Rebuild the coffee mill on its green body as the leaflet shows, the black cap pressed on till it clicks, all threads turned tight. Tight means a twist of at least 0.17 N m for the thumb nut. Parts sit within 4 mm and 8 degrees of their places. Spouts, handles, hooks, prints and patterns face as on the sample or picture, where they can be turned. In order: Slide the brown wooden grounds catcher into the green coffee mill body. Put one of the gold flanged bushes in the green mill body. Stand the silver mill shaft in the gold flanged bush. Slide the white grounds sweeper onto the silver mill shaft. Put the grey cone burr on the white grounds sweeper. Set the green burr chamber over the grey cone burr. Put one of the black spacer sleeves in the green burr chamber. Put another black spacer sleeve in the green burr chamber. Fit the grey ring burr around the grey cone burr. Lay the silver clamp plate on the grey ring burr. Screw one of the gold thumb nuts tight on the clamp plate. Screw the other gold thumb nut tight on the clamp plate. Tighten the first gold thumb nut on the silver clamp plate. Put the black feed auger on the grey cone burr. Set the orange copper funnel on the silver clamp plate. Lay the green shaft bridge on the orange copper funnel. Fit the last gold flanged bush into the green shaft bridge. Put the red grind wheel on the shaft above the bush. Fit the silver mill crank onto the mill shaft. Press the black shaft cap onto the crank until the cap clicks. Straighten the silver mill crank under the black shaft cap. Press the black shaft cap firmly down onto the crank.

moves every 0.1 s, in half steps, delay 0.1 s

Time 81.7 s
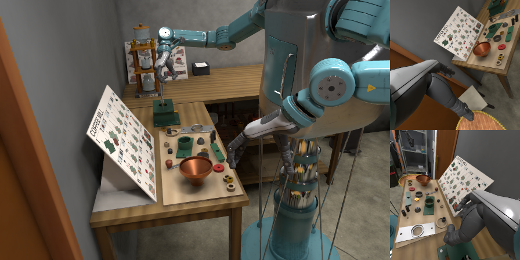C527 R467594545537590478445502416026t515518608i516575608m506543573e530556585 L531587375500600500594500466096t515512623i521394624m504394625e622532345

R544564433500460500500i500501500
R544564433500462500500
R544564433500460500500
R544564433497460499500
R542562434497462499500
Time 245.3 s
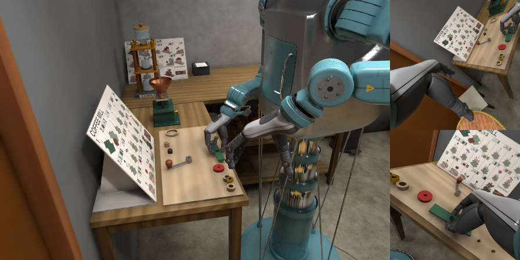C527 R512640479505597477403500477012t515528625i515566626m506544574e577591556 L531587375500600500594500465096t515512623i521394624m504394625e621532345

Rt500511497i501489497m500500497
Rt501513496i502487496
Rm500500497
Rt501513496m500500497
Rm500500497
Rt501513497i501488497m500500497
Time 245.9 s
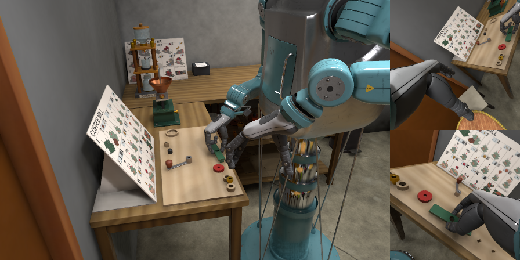C527 R512640479505597477403500477010t515529624i516564625m506544570e577591556 L531587375500600500594500465096t515512623i521394624m504394625e621532345

hold
Rm500500497
hold
hold
R489480510i502487496m500500497
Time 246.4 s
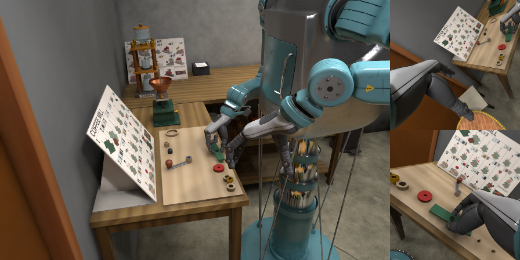C527 R512640479505597477403500477010t515529624i515565625m506544566e577591556 L531587375500600500594500465096t515512623i521394624m504394625e621532345

R475458524
R457444539
R444438552500502500500
R436436559
R435438560500502500500
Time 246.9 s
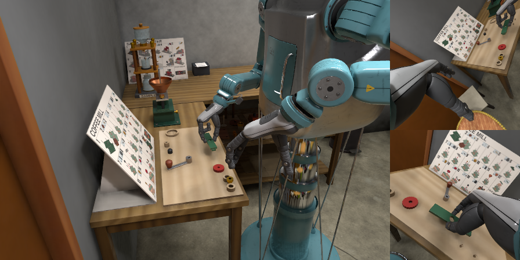C527 R504629487505597476402500478010t515529624i515564625m506544563e571589562 L531587375500600500594500465096t515512623i521394624m504394625e621532345

R435438560e442470546
R435440562500502500500
R436440564
R438438563500502500500
R441438566
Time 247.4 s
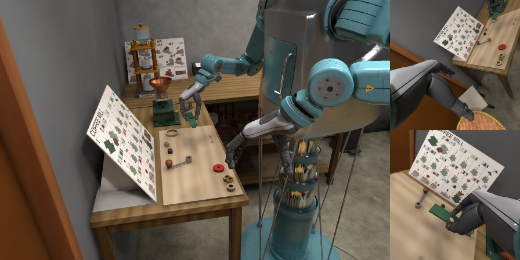C527 R487613503505597476402500479010t515529624i515564625m506544563e557581574 L531587375500600500594500465096t515512623i521394624m504394625e621532345

R444440567500502500500
R447440570
R450440573500502500500
R453438577
R456438578501502502500
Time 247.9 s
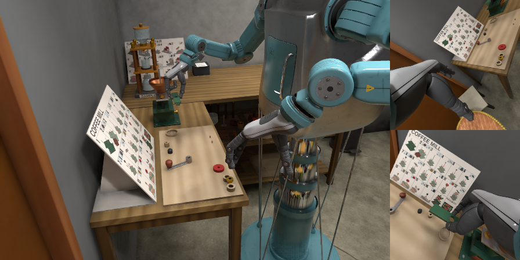C527 R472597522504597476402500481010t515529624i515564625m506544563e548569584 L531587375500600500594500465096t515512623i521394624m504394625e621532345

R460440578501502502500
R463440579500502500500
R464440583500502500500
R466440583
R469440584502502499500
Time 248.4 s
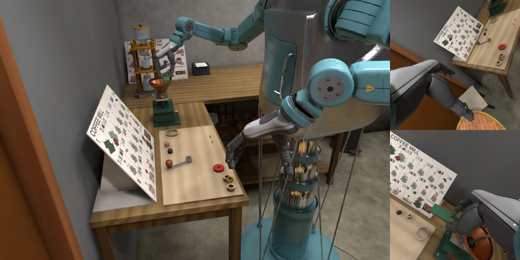C527 R462580543503597476402499482010t515529624i515564625m506544563e545556593 L531587375500600500594500465096t515512623i521394624m504394625e621532345

R467444586502504499500
R464460590
R467482586
R476516562
R488542530501502502500
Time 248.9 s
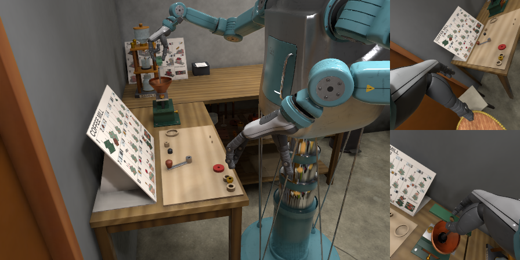C527 R453569566503597476401499484010t515529624i515564625m506544563e541547596 L531587375500600500594500465096t515512623i521394624m504394625e621532345

R495536510
hold
R500500500
hold
hold
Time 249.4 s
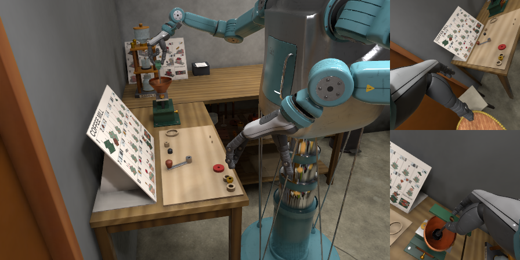C527 R451575570502597476401499485010t515529624i515564625m506544563e542549595 L531587375500600500594500465096t515512623i521394624m504394625e621532345

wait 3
R501500497
hold
R500498500
hold
hold
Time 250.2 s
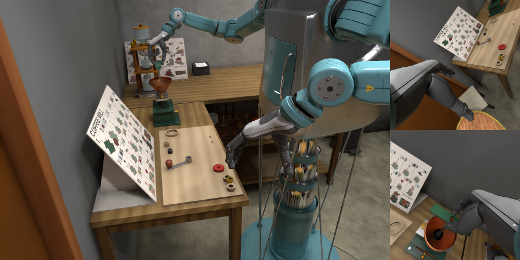C527 R451575570502597476401499485010t515529624i515564625m506544563e542549595 L531587375500600500594500465096t515512623i521394624m504394625e621532345

R500512500499498496500
R501522502
R501526502
R500522500499500498500
R500512500
